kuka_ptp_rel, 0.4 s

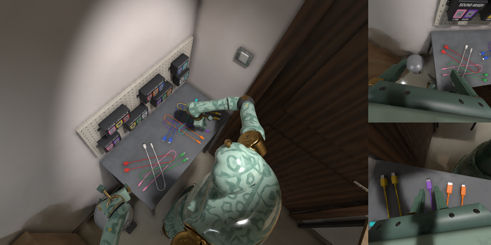R joints 48 61 -70 99 117 -125 -120, 309 -393 856, -47 -18 -86, -37 93 0, 24. L joints 72 72 -69 136 89 -86 69, 424 254 1061, 47 -18 -87, -35 -94 0, 110. Torso joints 380. Base. Camera 166 261 2103, 19 -42 -89, -80 -59 11

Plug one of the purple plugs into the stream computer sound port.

R: PTP_REL {A1 -3.17, A2 -1.95, A3 0.71, A4 -4.26, A5 -4.42, A6 4.42, A7 -3.10}
